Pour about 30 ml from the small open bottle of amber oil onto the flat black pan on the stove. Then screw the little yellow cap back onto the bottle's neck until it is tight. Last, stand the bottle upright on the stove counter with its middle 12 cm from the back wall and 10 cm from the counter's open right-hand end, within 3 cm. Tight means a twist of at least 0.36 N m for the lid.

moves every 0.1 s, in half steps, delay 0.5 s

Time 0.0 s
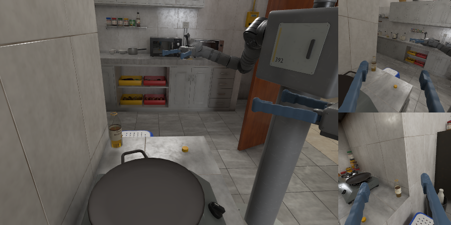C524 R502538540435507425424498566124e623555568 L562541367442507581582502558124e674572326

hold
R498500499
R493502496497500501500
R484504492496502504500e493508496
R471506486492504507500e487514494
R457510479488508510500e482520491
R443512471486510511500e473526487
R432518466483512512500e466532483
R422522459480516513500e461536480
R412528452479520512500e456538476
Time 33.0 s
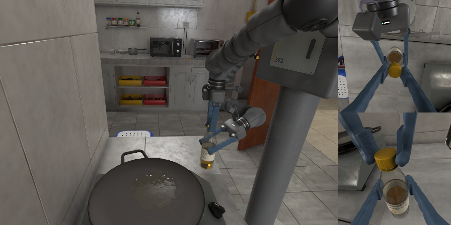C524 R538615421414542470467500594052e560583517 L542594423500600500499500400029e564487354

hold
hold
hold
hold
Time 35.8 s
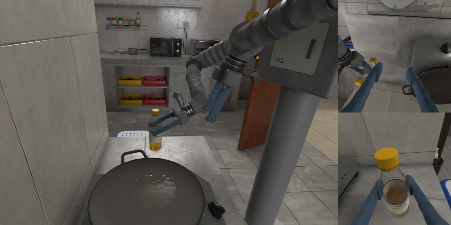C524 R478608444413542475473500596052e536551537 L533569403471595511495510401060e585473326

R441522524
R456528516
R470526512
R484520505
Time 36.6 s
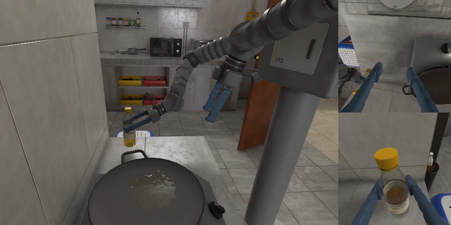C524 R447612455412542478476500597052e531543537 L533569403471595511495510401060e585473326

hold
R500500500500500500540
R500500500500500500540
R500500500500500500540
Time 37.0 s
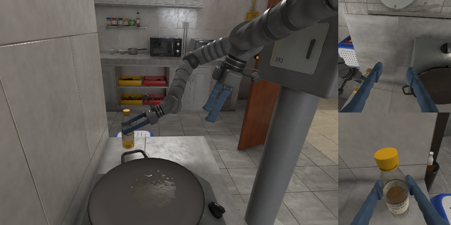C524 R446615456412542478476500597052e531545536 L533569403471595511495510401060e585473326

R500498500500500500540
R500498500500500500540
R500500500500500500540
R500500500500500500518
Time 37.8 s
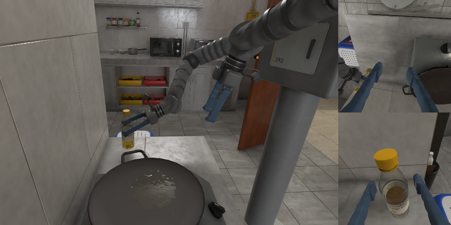C524 R446615456412542478476500597092e531545536 L533569403471595511495510401060e585473326

R528488507
R549476513
R572466518
R584458520
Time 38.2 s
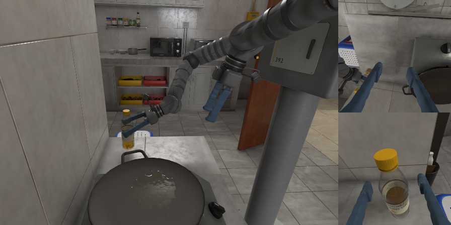C524 R446615456412542478476500597110e531545536 L533569403471595511495510401060e585473326

R588450521
R585444522e524470550
R581438521
R572442518
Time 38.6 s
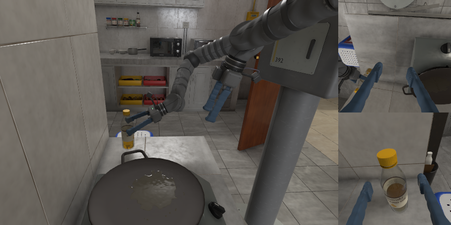C524 R451612457412542478476500597110e532544539 L533569403471595511495510401060e585473326

R556452513
R538468510
hold
hold
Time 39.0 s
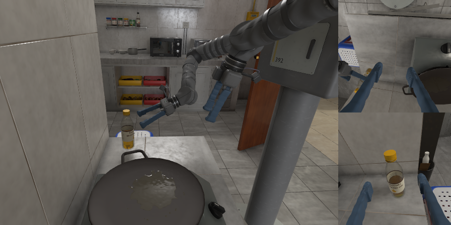C524 R467603461412542478476500597110e537540548 L533569403471595511495510401060e585473326

hold
hold
hold
hold
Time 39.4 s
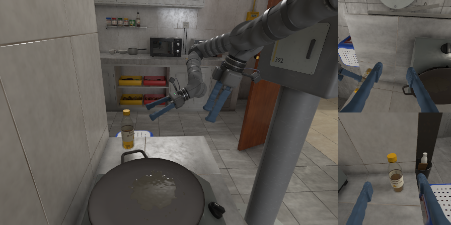C524 R476595463412542478476500597110e540536554 L533569403471595511495510401060e585473326

hold
hold
hold
hold
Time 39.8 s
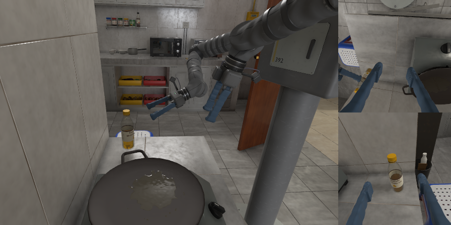C524 R476595463412542478476500597110e540536554 L533569403471595511495510401060e585473326

hold
hold
hold
hold
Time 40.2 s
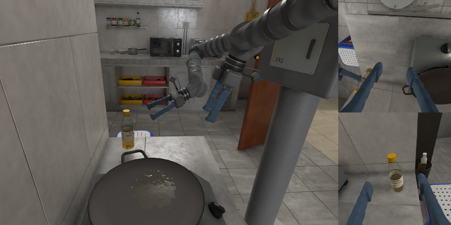C524 R476595463412542478476500597110e540536554 L533569403471595511495510401060e585473326

hold
hold
hold
hold
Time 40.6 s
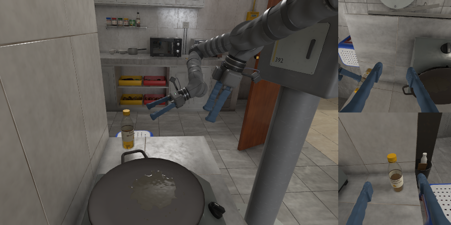C524 R476595463412542478476500597110e540536554 L533569403471595511495510401060e585473326

hold
hold
hold
hold
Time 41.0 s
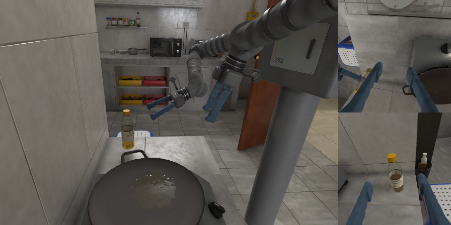C524 R476595463412542478476500597110e540536554 L533569403471595511495510401060e585473326

done
